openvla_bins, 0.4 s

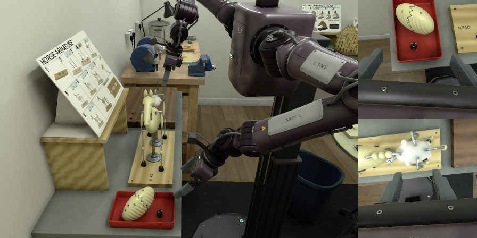R -58 -160 1142, -28 83 48, 4 -49 87, 48. L 10 190 841, -64 61 48, 19 -48 86, 110. Base. Camera 705, 2 -87 -49

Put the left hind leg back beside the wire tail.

138 105 115 127 128 129 255 128 128 128 128 128 128 255 128 128 128
